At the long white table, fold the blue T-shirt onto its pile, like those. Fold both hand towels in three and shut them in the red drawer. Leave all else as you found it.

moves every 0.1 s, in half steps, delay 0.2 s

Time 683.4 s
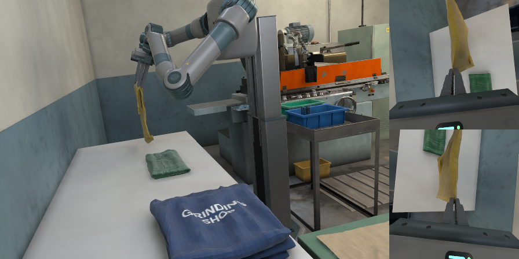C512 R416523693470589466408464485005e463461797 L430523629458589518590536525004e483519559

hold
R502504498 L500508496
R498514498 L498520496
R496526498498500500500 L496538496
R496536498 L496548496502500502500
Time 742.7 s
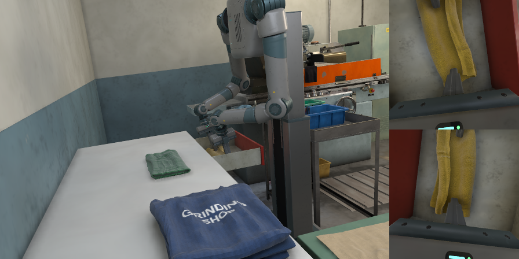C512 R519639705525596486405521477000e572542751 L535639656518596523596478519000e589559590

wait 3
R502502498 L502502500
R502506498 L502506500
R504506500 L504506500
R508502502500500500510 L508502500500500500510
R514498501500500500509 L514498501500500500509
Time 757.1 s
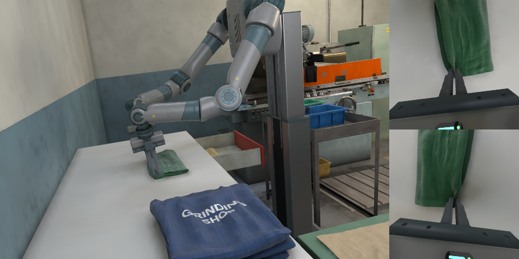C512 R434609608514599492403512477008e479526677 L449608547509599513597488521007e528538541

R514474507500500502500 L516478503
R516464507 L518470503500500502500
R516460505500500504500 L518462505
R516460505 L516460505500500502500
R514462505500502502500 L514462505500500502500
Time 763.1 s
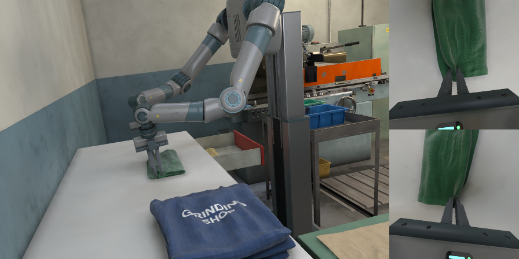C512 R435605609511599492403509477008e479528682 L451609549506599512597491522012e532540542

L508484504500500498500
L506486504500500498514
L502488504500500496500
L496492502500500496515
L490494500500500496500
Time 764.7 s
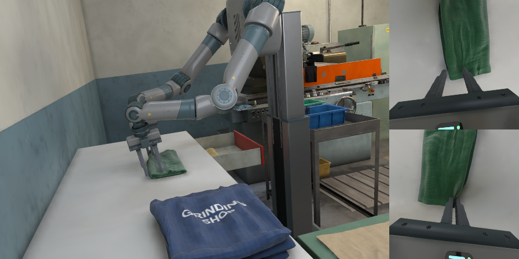C512 R435605609511599492403509477008e479528682 L446606549511599513597486522049e524536543

L498520500492502498500
L500518500492500498500
L500514500
L502510500
L502506500
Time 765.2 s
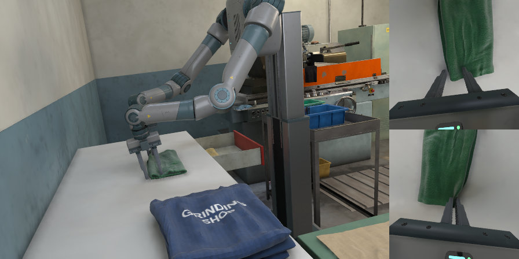C512 R435605609511599492403509477008e479528682 L446609548512599508597486521050e523536545

L502504500
hold
hold
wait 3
L502504502500500500492
L504504502
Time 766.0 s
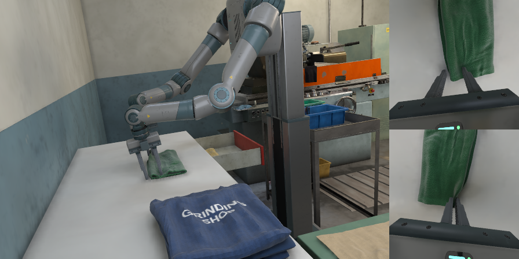C512 R435605609511599492403509477008e479528681 L446610548513599508597486522050e522536545

L506504502502500498490
L508504502502500496500
L510504502502500496490
L510504504502500494500
L510504504502500496490
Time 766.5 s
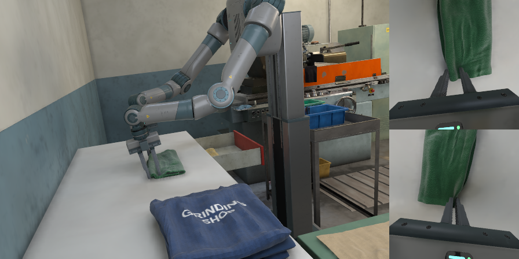C512 R435605609511599492403509477008e479528681 L446609548515599508596484522025e522535545

L512504504502500494490
L512506504502500496491
L512506504500500494500
L514506503500500494493
L514504503502500494493
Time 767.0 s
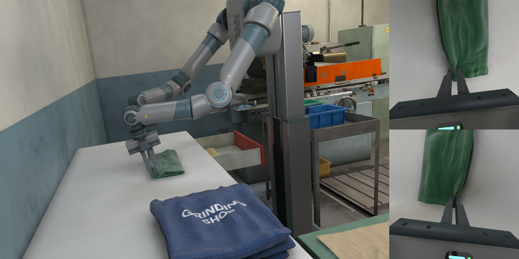C512 R435605609511599492403509477008e479528682 L447609549518598509596480521013e520534546

L514506501502500494494
L510506502502500496494
L508506500500500498494
hold
hold
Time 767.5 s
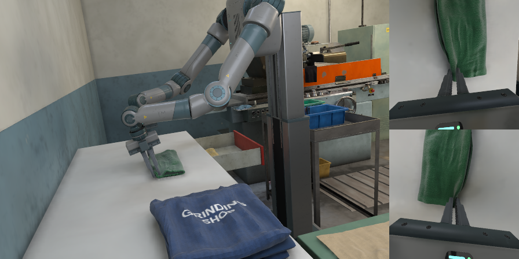C512 R435605609511599492403509477008e479528682 L448609549522597510595477521011e519533546

hold
R504492502 L510498502500500502500
R506486502 L512488502500500504500
R510476504 L518476503502500506500
R514468505500500502500 L520464503502498508500
R518462507 L524454505502498512500
R522458509500500504500 L526446507502498512500
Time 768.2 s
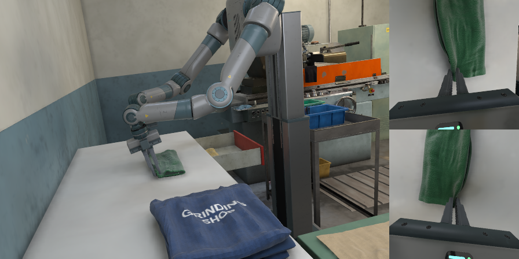C512 R436603609511599492403509477008e479528683 L450607549519598510596479521010e523536544

R526456511 L528446509503500514500
R528454511498500504500 L530446511502500512500
R531454513 L533448513502500512500
R533456515496502502500 L532448511502498512500e541510474
R535458515 L535452513500498510500e540502460
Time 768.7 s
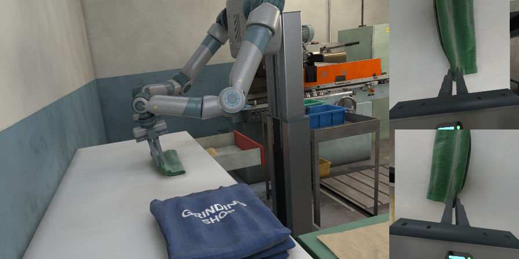C512 R441595610508599491403506477008e480529690 L455597551510599512597488521010e534541541

R533462515498500502500 L533458513500500510500e536494453
R529466513498500502500 L531466513500500508500e528492457
R522474511 L522474509e521492465
R516484509 L514482507502500504500
hold
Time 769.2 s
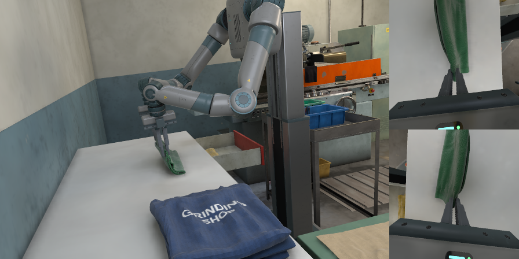C512 R446587612506599489403504478008e481530695 L461588553503599512597495522010e541542535

R504496502 L504496502
hold
hold
R502496504 L502496502
R506488510498500502500e494494512 L506488510498500502500e500492488
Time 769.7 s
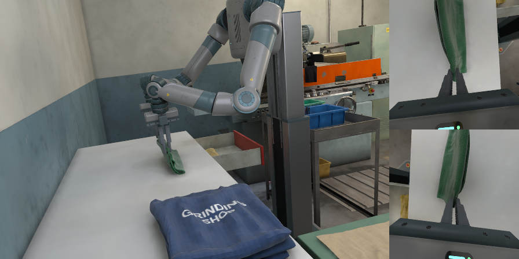C512 R448586613506599489403504478008e481531696 L462587553501599513598496522010e543541532

R511478518498500504500e487488531 L511478518498498504500e503486474
R519462529496500506500e488486547 L517462529498498508500e506478458
R526452539496500508500 L524452539500498510500e508472448
R530442549494500510500e497488568 L528444549502500510500e506468446
R532440559494500510500e489478580 L532442557502500510500e500464446
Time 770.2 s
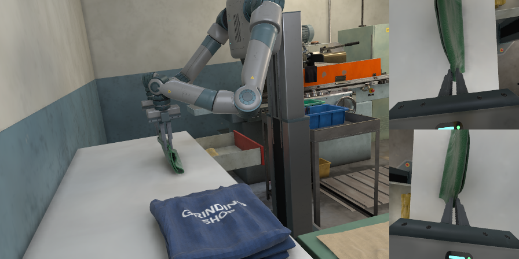C512 R450581617504599487402501478008e480529703 L464582557497599512597500523009e545539526

R533446567494500510500e494476590 L533446567502500510500e496466452
R533458575494500508500 L533456575502500512500e495478472
R533472581494500508500 L531472581502500510500e498498500
R531484587494500506500 L527482587504500510500e499516524
R527490589494500506500 L524490591504498510500e498526540
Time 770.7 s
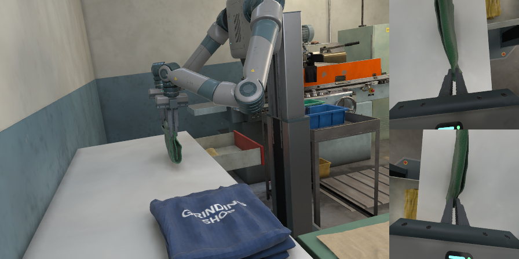C512 R456571630496599483403492478008e480526721 L470572570490599513597507523009e545533518

R522494591494500506500 L520492593504498510500
R518494591494500506500 L518494593502500508500
R516496593494500506500 L516496593502500508500
R514496592494500504500 L516496591502500508500
R514498592494500504500 L516496591504500508500
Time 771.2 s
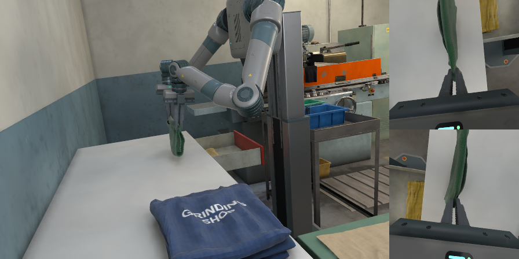C512 R461570647492598479403488479008e487525738 L474571587484598515597512523009e545538525

R516496591494500504500 L518496591504500508500e488524557
R518496591494500504500 L517496589504500508500e488522557
R522496591e564460594 L523496589504500508500e492522558
R525498589496500502500e568456589 L527496589504500506500e503530572
R531498587496500502500 L533498587504500506500e513532574
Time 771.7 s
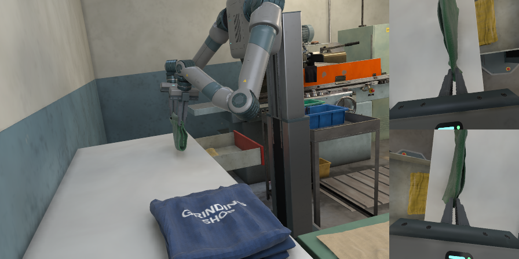C512 R463569666489596475403484480008e497517760 L477571606480596517596516524009e542544537

R537498585496500500500 L537498585504500506500e517530569
R545498580494500500500 L545500580504498508500e520526559
R549500576 L549500578504500508500
R555502574496500500500 L555502574504500508500
R559502572496500500500 L559502572504500508500
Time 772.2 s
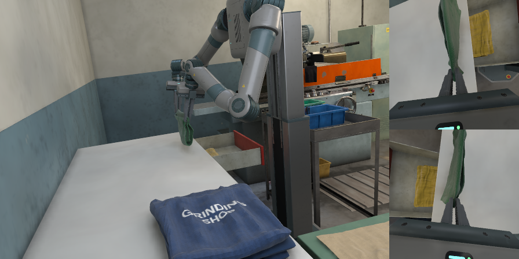C512 R471569685489595471404483480008e513502782 L485571625475595520595520524009e546550553

R565504568496498498500 L565504568
R569506565496498498500 L569506563504500506500e552524554
R572508559 L572508557e577528565
R576510553498500500500 L576510551502500504500e603530576
R580518543 L580518543e623528579
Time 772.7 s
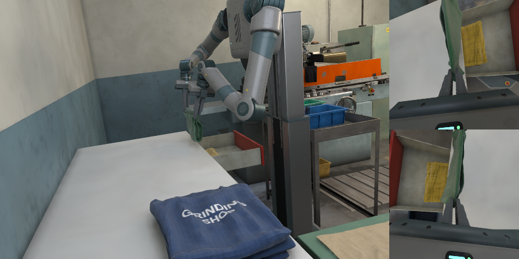C512 R484571699490594469404483480008e524482794 L498572639471593522594523525009e555556564

R581528535 L581528535e635520573
R579540529 L579542527e641512563
R573550525500500502500 L573550523e642502555
R569560521 L569560519498498500500e634496541
R565564517502502504500 L563564518e609490520
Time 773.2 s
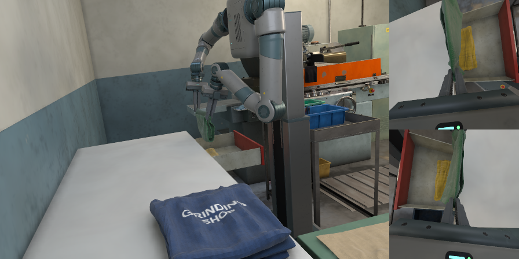C512 R499577707489594468404482480008e528471798 L513579647471593522594524525009e582560578

R561570516504502504500 L559570514496498500500e582490501
R554572510504502504500 L554574510494500500500e560490488
R544572508506500504500e542560492 L544572506494500498500e544494488
R536568505506500504500e562568492 L536568507494500498500e530494493
R526558505506502504500e572566491 L528558505496500496500
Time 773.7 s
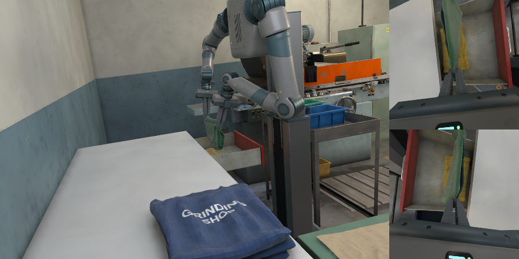C512 R511592710487594470404480481008e534479798 L525593650471594519594524525009e600558580

R520548505506502504500e576560489 L522550503496500498500
R514532505e552540490 L514534499
R508518502e532522495 L508518500498500500500
hold
hold
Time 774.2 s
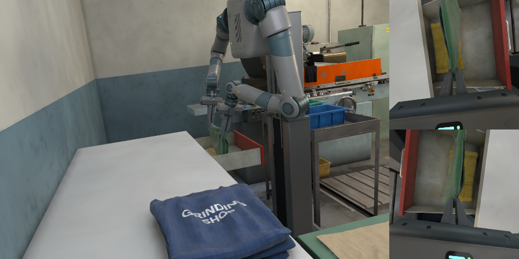C512 R515601711485595473404479481008e546490796 L529603651473595517594523524009e603557579

hold
hold
hold
hold
R500498496 L500498496
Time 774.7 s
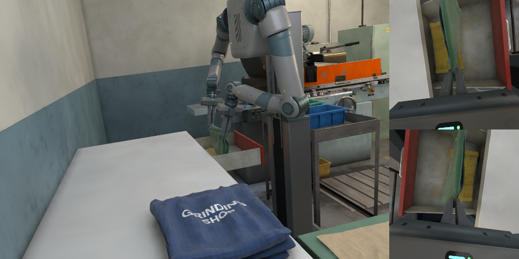C512 R515602711485595473404479481008e547490796 L529603651473595516594522524009e603557579

R500498494
hold
L502498496
hold
hold
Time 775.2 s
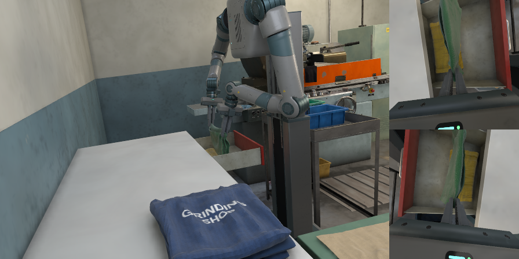C512 R515602711485595473404479481008e547491796 L529603651473595516594522524009e602557579

hold
hold
hold
hold
hold
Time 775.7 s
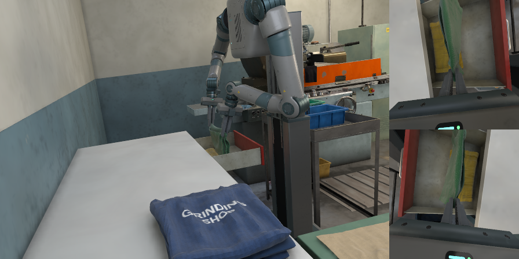C512 R515602711485595473404479481008e547491796 L529603651473595516594522524009e603557578

hold
hold
hold
hold
hold
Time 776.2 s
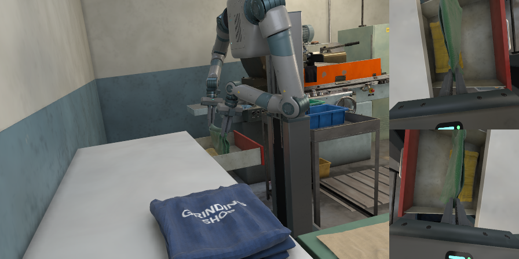C512 R515602711485595473404479481008e547491796 L529603651473595516594522524009e603557578

hold
hold
R504504500 L502508498
R506510502e518510497 L502518498
R508520502500500502500e536520495 L504530500
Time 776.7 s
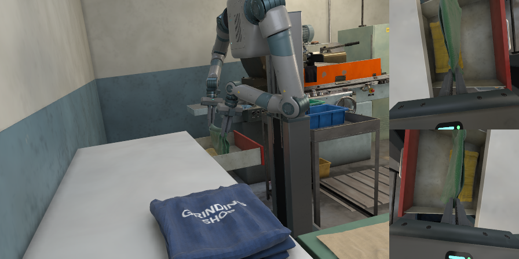C512 R515602711485595473404479481008e547491796 L529603651473595516594522524009e603557578

R512528502e550528490 L506540500
R516536503500500504500e561534486 L510546502
R522542503e573538481 L514550501
R530544507502502504500e583538479 L520548503
R534544507502502504500e589536475 L526544503e532492507
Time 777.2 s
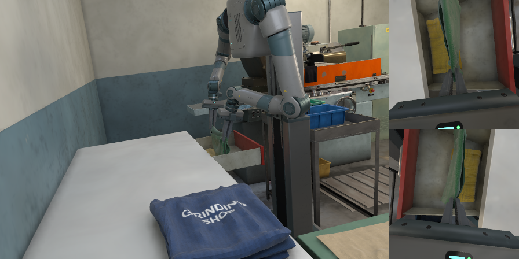C512 R517608711484595473404478480008e557497794 L530611651473595516594522524009e604557577

R538542509e591532472 L532540505500498502500e549488520
R540540508502500504500e591528470 L536536507e551486522
R542538510e589524469 L538534507498498502500
R542538510e585522467 L538532507498500502500
R540538508502502502500e577522467 L538532507498500502500
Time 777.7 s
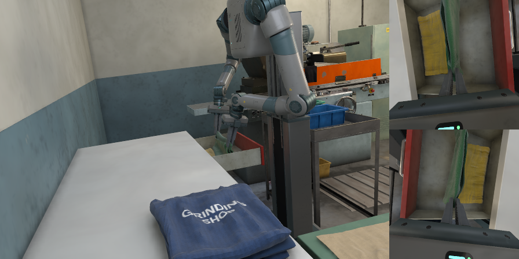C512 R525617713482595474405476481008e574503788 L536620653473595516594523525009e612555579

R540540506e569520467 L538534507498500502500e539488517
R540540506504500502500e561520468 L536536507498500502500e549482528
R538542509e557518466 L534536507
R538542509e553518466 L536536507498500502500
R536542509e549518466 L536536505
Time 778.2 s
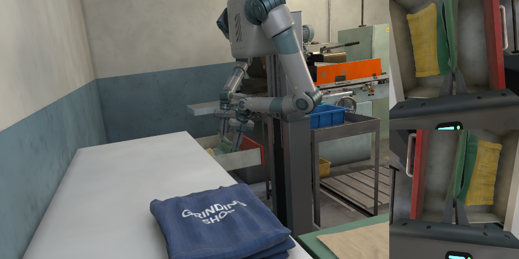C512 R533625715481595475405476481008e588507781 L544627655472595515594524524009e619552582

R534540507502502500500e543516470 L534534505498498502500e508498496
R532536505e537514473 L530532505e493504486
R528530503e529512477 L524526505e489504486
R520524503502500502500e521510481 L518520503498500502500
R512514502e514506487
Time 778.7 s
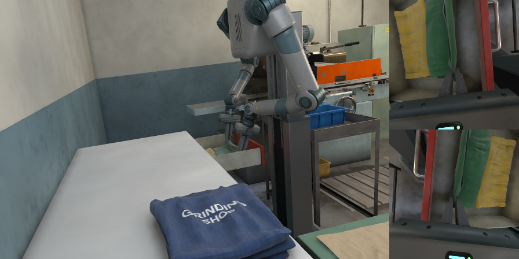C512 R540634717481595476405476481008e597511775 L551634656471595513594525524009e621552581

Re508504494
hold
L500500498
hold
hold
hold
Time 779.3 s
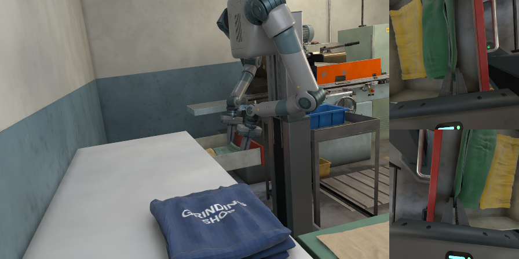C512 R542636717480595476405475481008e598511774 L552636656470595512593526524009e621552581

hold
R498500500 L498500498
R496500500
hold
R498500500 L498500498
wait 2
R500502498502500494500 L506500500502502492500e502496508
R502504500503498486509 L514502501505502484508
R502506500503498480500 L520504501505502478500
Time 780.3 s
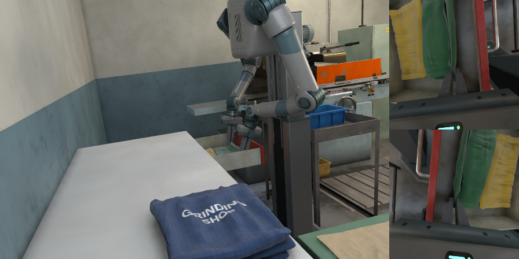C512 R542636717480595476405475481008e598512774 L552636656471595512594526524009e620552582

R504504500505498476509 L520504501505502476508
R508498500505498476500 L520500503505502476500
R514492499505498476500 L520494503505502476500
R520488503505498476500 L522488503507502476500
R524484503505498476500 L524482505507502476500
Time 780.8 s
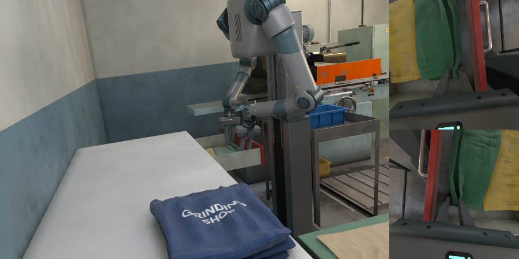C512 R542637718494598479403490479025e588513777 L556637657485598516597511523025e618553583

R524474505505498478500 L524474505505504478500
R522464503505498480500 L520466503505502482500
R514452501 L512452502504502488500e498502502
R504442498 L506442500e502500502
R490432496500500502500 L494432498500500500500e502500502
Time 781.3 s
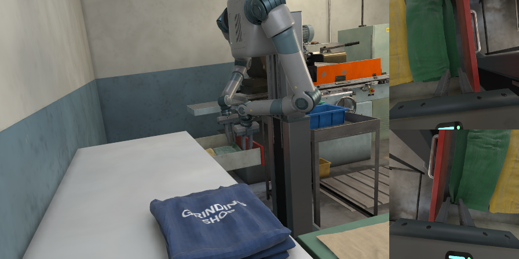C512 R547632719510598483403506478025e581512781 L560632658501598520597495522025e617553583

R482430495498500506500 L484430495498500506500
R482448495 L484448495
R490470496 L490472496
hold
L498498498
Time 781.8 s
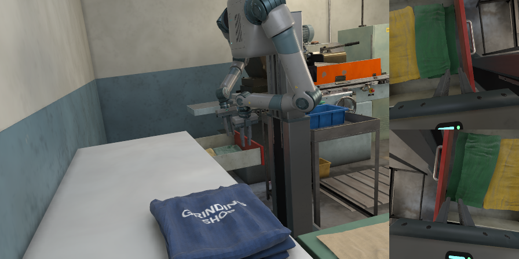C512 R545620718509598482403504478025e580505785 L559620658500598520598496522025e618553584

hold
R500500498
hold
hold
R502500498
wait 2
R502488496498500502497 L500486498
R504478492496500502495 L500474496498500502503
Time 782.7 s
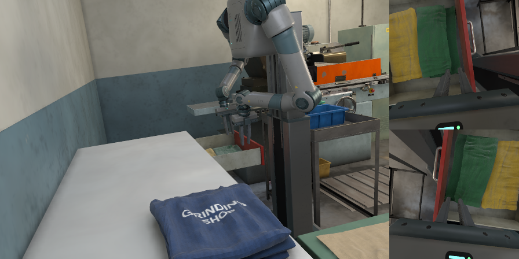C512 R545619718508598482403504478025e581505786 L558619658500598520598496522025e618553584

R508464490494500504500 L500456492498498504500
R511456486492500504500 L500446488498498504504e512496500
R519458481490500506500 L499440482498498506500e512496494
R525468479488500508495 L499444476
R533480477486500511500 L497454468498500504500
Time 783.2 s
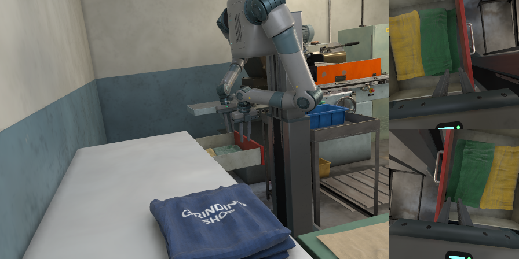C512 R546615717507598479403502477020e582501787 L558614657498598519597498522029e620552584

R541486474484500513500 L494462458500500502503
R549490472482500513500 L488470448
R557492472483500515495 L486474439500500500500e494502460
R559494472483498515500 L479476431e488504454
R559494472485498515500 L477480425e486504449
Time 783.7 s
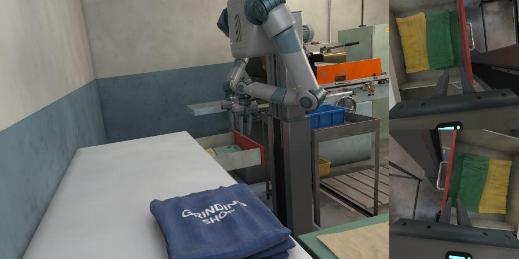C512 R554610712499595469403492478009e592493788 L557604649495598519597500523032e621552579

R551498472486498513500e538478491 L475482423e486502447
R533498479490498508500e518488495 L477486425500500500503
R515500485e504496500 L482490445
R504500494498500502503e498498502
R500500498498500500503e496500502
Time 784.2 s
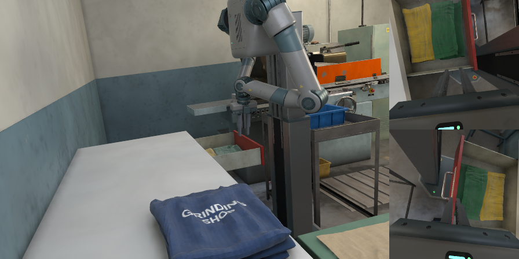C512 R564610707491591460404481478009e599489786 L553600636495598519597500522035e619552570

R500498498500500500497e500500500
Re498500500
R500498498
hold
hold
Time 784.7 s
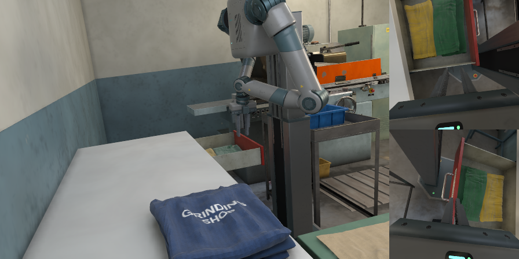C512 R564610706491591459405480478007e599488786 L552599632495598519597500522035e619552567

hold
R506504498498500498500 L496500490
R514510497496500496503e502504498 L491498480
R522516495494500494503e504508496 L485496465
R526522491492500494496e504512494 L478494455
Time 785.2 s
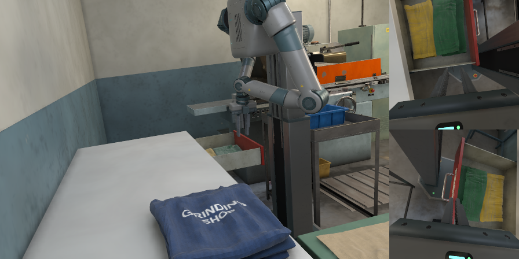C512 R565610707491590458404480478008e599488787 L551600632495598519597500522035e619552567

R524528489492498492500e486520499 L476494445
R519530485492498492495e470526503 L472494439
R511534484492498492500e464532501 L472496437500500498500
R509534480e470534497 L470496437
R505536476494498496500e476538493 L472498437
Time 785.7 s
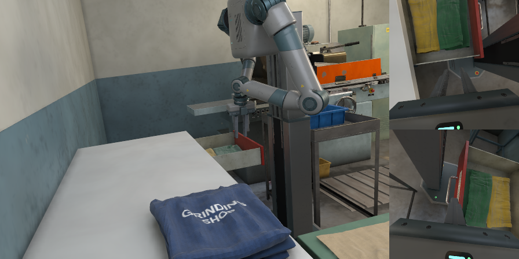C512 R570616704496588453404484478000e596493786 L546598621495598519597500522035e615552559

R503536474496498496500 L472498437
R503536472496500496500 L474500439
R503532472496500496500 L476498443
R503528474 L480500453
R501522480 L485500463
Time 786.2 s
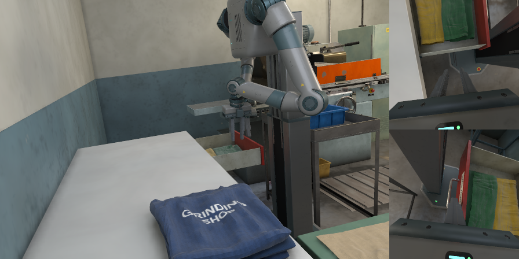C512 R571624699498586450403486479000e592501784 L541598609496598519597500522035e612551550

R499512486498500498500 L489500476
R500506494
hold
hold
hold
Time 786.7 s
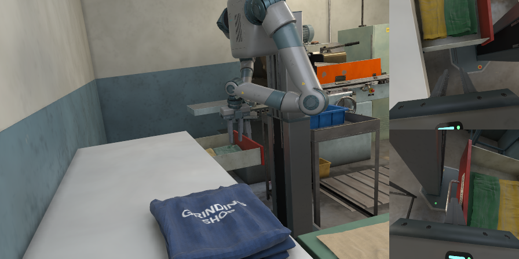C512 R571627697499586448403486479000e591504782 L539598604496598519597500522035e611550546

hold
R500498498
hold
hold
R500498498
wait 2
R496498498500498502500
R490498496
R484498495
R482500495502500502500
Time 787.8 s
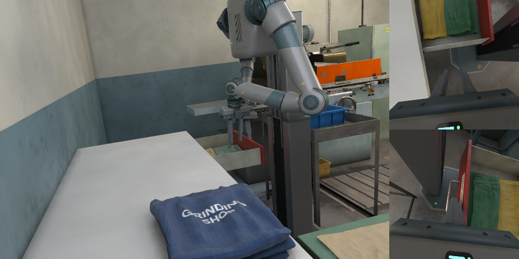C512 R571627697499586448403486479000e591504782 L539598604496598519597500522035e611550547

R476500493500500504500
R472500491
R462498489500500506500
R447498486498500510500
R437500484498500512500
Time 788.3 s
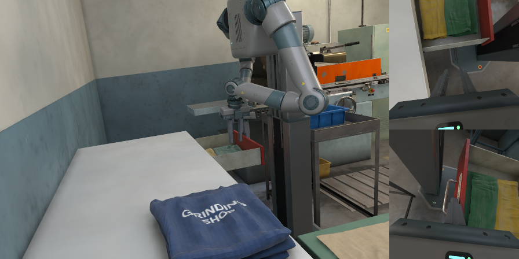C512 R567627696499586449404485478000e590506782 L539598604496598519597500522035e611550547

R429500483499500514500
R421500481499502514500
R417500479499502516500
R413500479497502518500
R413500479497500518500e497528480
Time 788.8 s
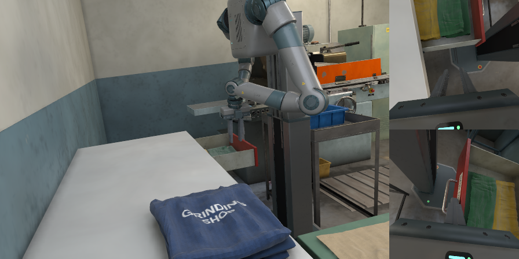C512 R556627693493585448405479478000e588509780 L539598604496598519597500522035e611550547

R411500479497500518500e495530480
R411498479499502516500e491530480
R409498480499502518500e485532483
R411498479499502518500e481532483
R409498480499502518500e481532483
